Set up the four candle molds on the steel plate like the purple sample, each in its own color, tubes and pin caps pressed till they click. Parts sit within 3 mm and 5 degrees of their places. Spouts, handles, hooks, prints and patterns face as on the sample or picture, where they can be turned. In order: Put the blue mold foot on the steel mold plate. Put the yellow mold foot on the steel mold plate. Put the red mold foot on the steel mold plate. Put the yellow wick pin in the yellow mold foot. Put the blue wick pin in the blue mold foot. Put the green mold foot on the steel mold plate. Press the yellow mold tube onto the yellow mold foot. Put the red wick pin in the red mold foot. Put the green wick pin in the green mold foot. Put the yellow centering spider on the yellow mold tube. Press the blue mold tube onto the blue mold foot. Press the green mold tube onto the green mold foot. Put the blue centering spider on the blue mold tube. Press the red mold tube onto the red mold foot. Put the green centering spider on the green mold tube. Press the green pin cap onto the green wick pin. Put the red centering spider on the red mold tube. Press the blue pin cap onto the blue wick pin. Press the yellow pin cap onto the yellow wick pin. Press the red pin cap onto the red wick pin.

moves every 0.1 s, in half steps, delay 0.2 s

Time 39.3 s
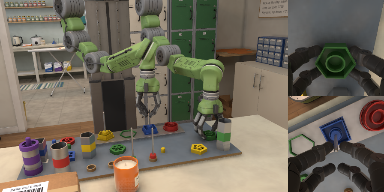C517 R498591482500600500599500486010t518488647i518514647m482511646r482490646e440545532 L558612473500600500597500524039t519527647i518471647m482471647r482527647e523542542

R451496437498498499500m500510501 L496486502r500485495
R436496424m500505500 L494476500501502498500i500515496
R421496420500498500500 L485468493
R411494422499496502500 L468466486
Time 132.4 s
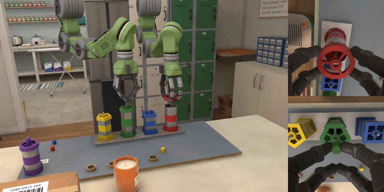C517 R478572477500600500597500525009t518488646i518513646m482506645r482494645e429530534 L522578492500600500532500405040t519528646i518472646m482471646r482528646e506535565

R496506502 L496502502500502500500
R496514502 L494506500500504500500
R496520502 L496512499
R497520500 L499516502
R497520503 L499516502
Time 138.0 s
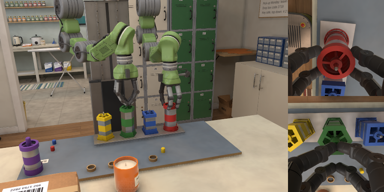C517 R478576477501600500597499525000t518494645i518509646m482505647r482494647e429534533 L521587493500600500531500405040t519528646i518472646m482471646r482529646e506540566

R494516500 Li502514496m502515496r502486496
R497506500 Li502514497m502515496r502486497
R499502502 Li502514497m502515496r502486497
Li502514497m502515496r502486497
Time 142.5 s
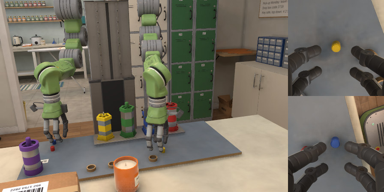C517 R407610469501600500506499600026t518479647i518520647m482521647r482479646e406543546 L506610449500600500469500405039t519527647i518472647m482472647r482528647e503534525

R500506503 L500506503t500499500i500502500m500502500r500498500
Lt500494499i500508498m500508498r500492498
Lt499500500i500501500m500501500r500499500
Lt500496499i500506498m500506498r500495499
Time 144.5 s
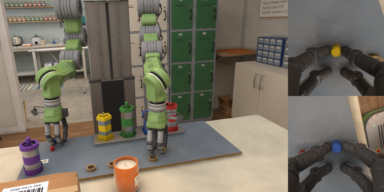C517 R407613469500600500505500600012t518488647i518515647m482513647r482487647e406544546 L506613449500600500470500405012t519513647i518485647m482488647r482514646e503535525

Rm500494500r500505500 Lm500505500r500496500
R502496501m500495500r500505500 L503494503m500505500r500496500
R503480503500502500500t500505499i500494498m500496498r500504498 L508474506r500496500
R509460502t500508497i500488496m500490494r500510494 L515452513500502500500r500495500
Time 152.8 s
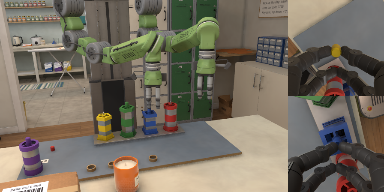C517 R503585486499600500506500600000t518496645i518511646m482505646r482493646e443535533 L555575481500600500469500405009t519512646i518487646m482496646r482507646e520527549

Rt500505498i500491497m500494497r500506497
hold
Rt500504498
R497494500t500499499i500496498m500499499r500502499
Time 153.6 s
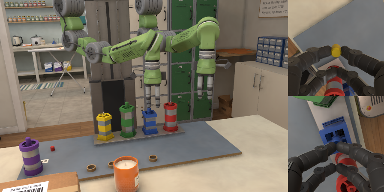C517 R503583486500600500506500600000t518493646i518509645m482507646r482492645e443534533 L554575481500600500469500405009t519512646i518487646m482496646r482507646e520526549

R442460466 L416494500
R426466458t500499500 L395492497
R414472453 L385492496
R407484452 L379494497
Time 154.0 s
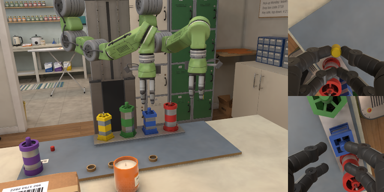C517 R498577483500600500506500600024t518480647i518520647m482520647r482480646e439531532 L546574481500600500469500405009t519512646i518487646m482496646r482507646e515527551

R406498454 L379494497i500513495
R404510458 L381494498
R405516461 L381494498
R402524464 L381496498
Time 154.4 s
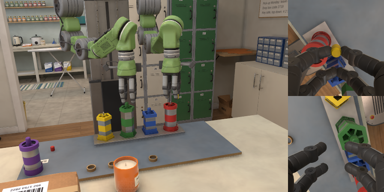C517 R479572473501600500506500600026t518479647i518521647m482521647r482479647e430530530 L521572480501600500469500405009t519512646i518487646m482496646r482507646e506529554

R401532468 L379496497
R399542474 L379498497
R397546476e464516506 L381500498
R398554478 L381504498
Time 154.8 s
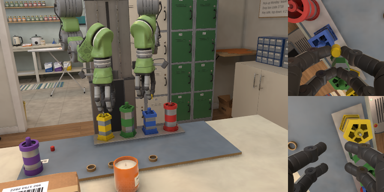C517 R456578463501600501506499600026t518479647i518521647m482521647r482479647e422533530 L492571479501600500469500405009t519512646i518487646m482496646r482507646e499530553

R399560482 L382508497
R398564487 L389512497
R400562491 L402516498
R410556494 L426520500
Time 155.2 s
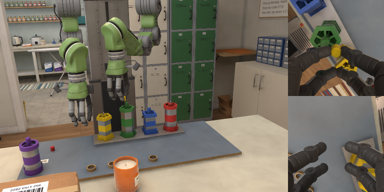C517 R434589458501600501506499600026t518479647i518521647m482521647r482479647e414537532 L466573478501600500469501405009t519512646i518487646m482496646r482507646e489530548

R423548498 L450518500
R448536500 L477514502
R470522501 L496510502
R487510502
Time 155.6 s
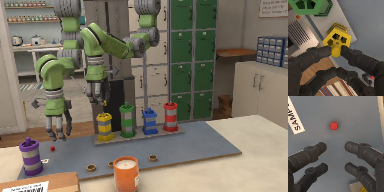C517 R414602456501600501506499600026t518479647i518521647m482521647r482479647e408542533 L449577477501600500469501405009t519512646i518487646m482496646r482507646e482532545

hold
hold
hold
hold
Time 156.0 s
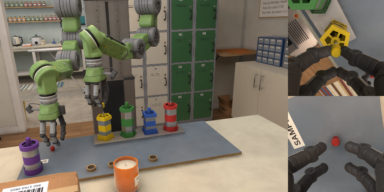C517 R409605456500600500506500600026t518479647i518521647m482521647r482479647e407543533 L448578477500600500469500405009t519512646i518487646m482496646r482507646e482533545

hold
R503496503
R506496502 L505498504
hold
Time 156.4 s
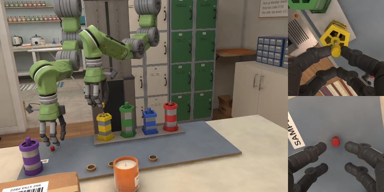C517 R409605456500600500506500600026t518479647i518521647m482521647r482479647e407543533 L448578477500600500469500405009t519512646i518487646m482496646r482507646e482533545

hold
hold
R500510503 L500508503
R503522503 L500516503
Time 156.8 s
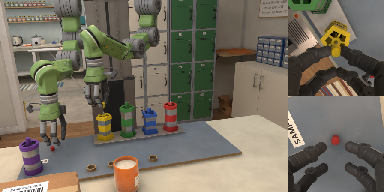C517 R410605456500600500506500600026t518479647i518521647m482521647r482479647e407543533 L449578477500600500469500405009t519512646i518487646m482496646r482507646e482533545

R503528503 L500520503
R502528501 L502520501
R500524503 L502520501
R500516503 L502518501
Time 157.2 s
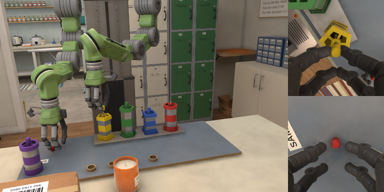C517 R410610456500600500506500600026t518479647i518521647m482521647r482479647e407544533 L448582477500600500469500405009t519512646i518487646m482496646r482507646e482535545

L502514504
L502510504
hold
L502500501
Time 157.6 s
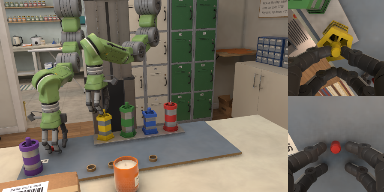C517 R410613456500600500506500600026t518479647i518521647m482521647r482479646e407546533 L448586477500600500469500405009t519512646i518487646m482496646r482507646e482537545

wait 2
Rt500503500i500497500m500497500r500502500 Lt500493497i500510496m500511494r500489495
Rt500505500i500495500m500495500r500505500 Lt500498499i500503499m500504498r500496498
Rt500505500i500495500m500495500 L502496504t500501500i500499500m500499500r500501500
Rt500505500i500495500m500495500r500505500 Lt500501500i500499500m500499500r500501500
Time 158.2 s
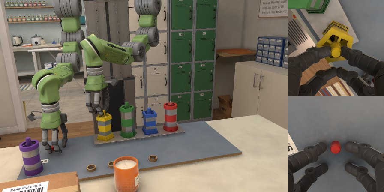C517 R410613456500600500506500600025t518480647i518520647m482521647r482479646e407546533 L448586477500600500469500405009t519512646i518487646m482496646r482507646e482537545

Rt500505500i500495500m500495500r500505500 L502496501t500502500i500498500m500498500r500502500
Rt500505500i500495500m500495500r500505500 L502496501t500502500i500498500m500498500r500502500
Rt500500499i500499500m500495500r500505500 Lt500505500i500495500m500494500r500506500
Rt500499499i500500499m500495500r500505500 L500494503i500496500m500489500r500508500
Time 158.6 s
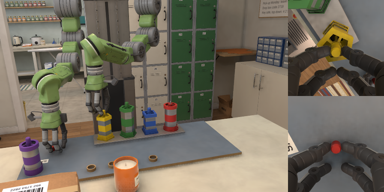C517 R410613456500600500506500600013t518486647i518515647m482515647r482485647e407546533 L448586477500600500469500405013t519514646i518485646m482494647r482509646e482537545

Rm500495500r500505500 L502486504t500502500i500498500m500490500
Rm500495500r500505500 L502478504i500501500
Ri500499500m500499500r500501500 L503478503
Rt500505499i500492498m500494497r500506497 L503482503
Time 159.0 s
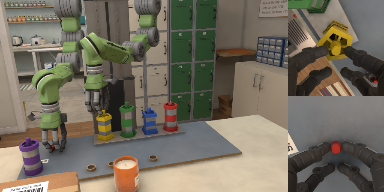C517 R410613456500600500506500600014t518485646i518515647m482509647r482491647e407546533 L448584477500600500469500405022t519519646i518481646m482485646r482516646e482536545

Rt500509497i500487495m500488494r500511494 Lr500501500
Rt500511496i500484494m500486493r500514493
Ri500486494
Ri500486494 L500498503
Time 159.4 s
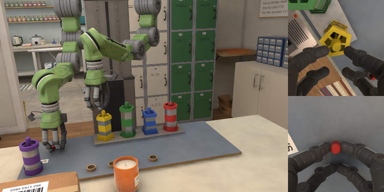C517 R410613456500600500506500600010t518487646i518513646m482506646r482494646e407546533 L449581477500600500469500405020t519518646i518482646m482482647r482518646e482534545

Lt500499500i500501500m500503500r500498500
Lt500496500i500504500m500505500r500496500
L503500503
L503502503t500496500i500504500m500505500r500496500
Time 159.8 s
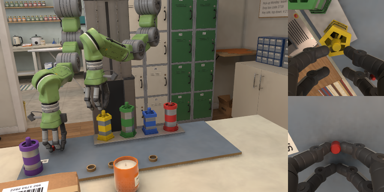C517 R410613456500600500506500600009t518487646i518512646m482506646r482494646e407546533 L448581477500600500469500405019t519518646i518483646m482483647r482517646e482534545

Lt500496500i500504500m500505500r500496500
L500502503m500505500r500496500
Lt500496501i500504501m500505500r500496501
L500504503t500496501i500504501m500505500r500496501
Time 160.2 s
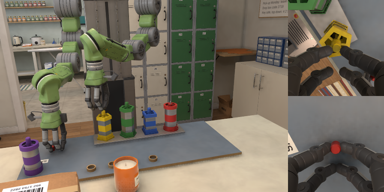C517 R410613456500600500506500600009t518487646i518512646m482506646r482494646e407546533 L449581477500600500469500405010t519513646i518487646m482489647r482513646e482535545

L502506501t500496500i500505500m500505500r500495500
L503512503t500495500i500506500m500503500r500494500
L503518505t500496498i500506497m500505497r500494497
L505526507t500494497i500509496m500508495r500491495
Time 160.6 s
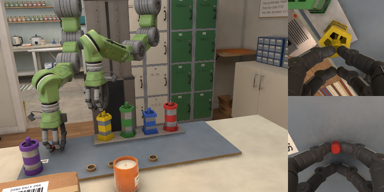C517 R410613456500600500506500600009t518487646i518512646m482506646r482494646e407546533 L448582477500600500469500405001t519508647i518491647m482494647r482508647e482535545

R502500501 L505534507t500492497i500511496m500510496r500490495
L505538507
L505540507t500493498
hold
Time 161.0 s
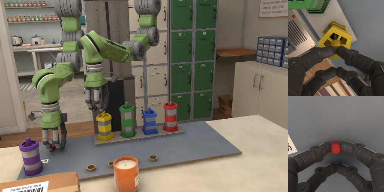C517 R410613456500600500506500600009t518487646i518512646m482506646r482494646e407546533 L448583477500600498469498405000t519507646i518491646m482495646r482507646e482536545

hold
L506528508
L505516507
L505506504
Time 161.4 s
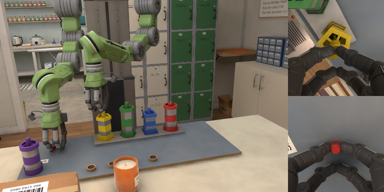C517 R410613456500600500506500600009t518487646i518512646m482506646r482494646e407546532 L448583477501600497469498405000t519507646i518490647m482495647r482507647e482536545

L505500504
L503500505
Lt500492497i500512495m500510495r500489495
Lt500491496i500513494m500512494r500487494
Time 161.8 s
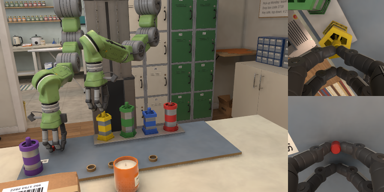C517 R410613456500600500506500600009t518488646i518512646m482506646r482494646e407546533 L449582477501600500469500405000t519507647i518492647m482495647r482507647e482535545

Lt500490496i500514494m500513494r500486494
L502500504m500513494
L502494504t500498498i500505496m500503497r500495497
R504494501 L503486503t500514500i500488499m500486500r500512500
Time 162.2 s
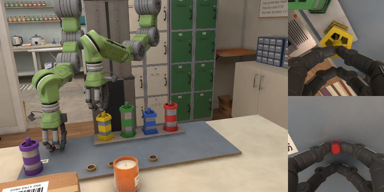C517 R410613456500600500506500600009t518487646i518512646m482506646r482494646e407546533 L448582477500600500469500405000t519507647i518492647m482496646r482507647e482535545

R510476501 L507476504t500525500i500475500m500474500r500524500
R518454500 L519470508t500523501i500475502m500475501r500524501
R544446498 L543470518t500513500i500484501r500516500
R572446496 L569470524
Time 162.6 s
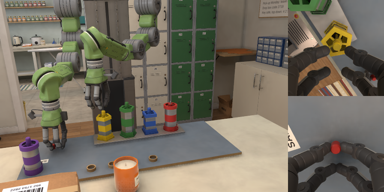C517 R411610455500600500506500600009t518487646i518512646m482506646r482494646e407545533 L449579477500600500469500405031t519524647i518478646m482479647r482522647e482534545

R596448495 L592474531m500497500
R610452497 L606480536
R619454499 L614488539
R620456505 L615494538
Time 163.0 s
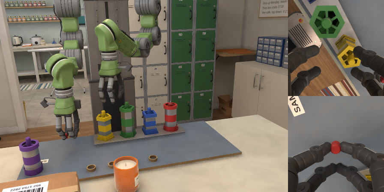C517 R427599454500600500506500600009t518487646i518512646m482506646r482494646e411542530 L465573483500600499469499405049t519532647i518468647m482468647r482532647e489533551

R619458512 L615500538
R619460517 L615502540
R617462523e551474486 L615506540
R614464529e552474489 L615508540e521508537
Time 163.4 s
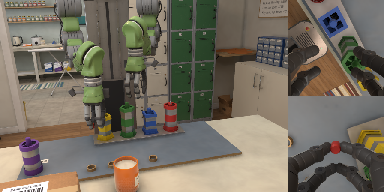C517 R453590455499600500506500600009t518487646i518512646m482506646r482494646e421537526 L490572490499600500469499405049t519532647i518467647m482468647r482533647e498532563

R614466536e553476493 L615510538e518510528
R612470541e555478497 L615512538e516510521
R609472545 L615508538e515504516
R605476553 L615506540e514500512
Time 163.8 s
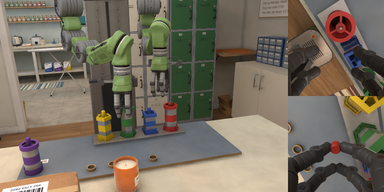C517 R479582462499600500506500600009t518487646i518512646m482506646r482494646e432532523 L514574498499600500469499405049t519532647i518467647m482468647r482533647e503533571

R603478559 L614504539e515496505
R601482563 L614502539
R596484566 L614498539
R591486569 L611496537
